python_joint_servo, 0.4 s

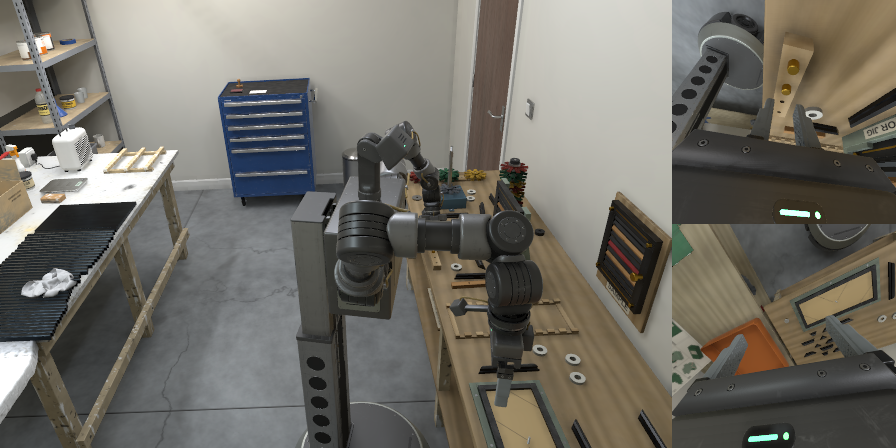R joints -5 140 7 97 -81 49 107, 378 -537 1279, 0 0 -100, 0 100 0, 110. L joints 13 102 -73 95 -22 36 15, 217 600 848, 11 -49 -87, 98 21 1, 28. Torso joints 767. Base. Camera 266 -1260 2001, -21 84 -49, 97 22 -5
right.servo_j([-0.094, 2.443, 0.120, 1.691, -1.406, 0.855, 1.865])
right.gripper.move(0.110)
left.servo_j([0.229, 1.774, -1.274, 1.659, -0.390, 0.631, 0.254])
left.gripper.move(0.028)
torso.move(0.767)
base.move(0.000, 0.000, 0.000)

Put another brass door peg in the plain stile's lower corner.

left.servo_j([0.226, 1.763, -1.272, 1.646, -0.392, 0.632, 0.249])
